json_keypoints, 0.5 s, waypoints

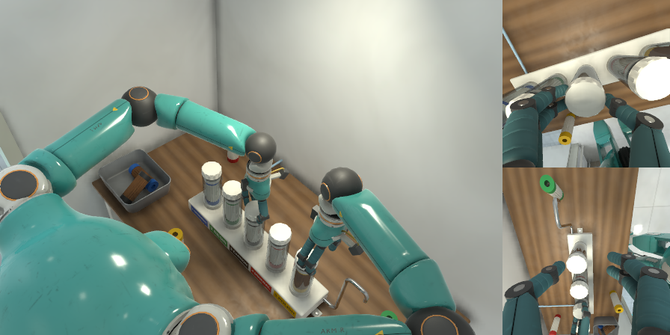R 371 -259 302, 0 0 -100, -98 20 0, 61, tips 0 -40 146, 12 39 147, -12 38 147. L 447 -31 202, 0 1 -100, -53 -85 -1, 47, tips 0 32 145, 12 -32 147, -12 -31 146. Base. Camera -143 -412 1128, 56 38 -73, 60 -80 4
{"right": {"points": [371.1, -259.6, 422.2, 411.2, -267.3, 302.3, 331.3, -251.3, 302.2], "thumb": [0.0, -39.9, 145.8], "index": [11.5, 38.7, 146.5], "middle": [-11.5, 38.5, 146.8]}, "left": {"points": [446.5, -31.9, 322.0, 429.1, -59.2, 201.7, 464.4, -2.3, 202.3], "thumb": [0.0, 32.1, 144.9], "index": [11.5, -32.5, 146.5], "middle": [-11.5, -31.4, 146.4]}, "base": [0.0, 0.0, 0.000]}

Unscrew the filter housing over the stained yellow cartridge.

{"right": {"points": [371.4, -259.4, 422.0, 411.6, -267.2, 302.1, 331.5, -251.2, 302.0], "thumb": [0.0, -40.7, 146.2], "index": [11.5, 39.3, 146.6], "middle": [-11.5, 38.8, 146.9]}, "left": {"points": [447.6, -29.1, 321.6, 423.6, -24.8, 201.3, 475.3, -31.6, 202.0], "thumb": [0.0, -5.9, 128.9], "index": [11.5, -0.9, 136.0], "middle": [-11.5, -1.4, 136.4]}}
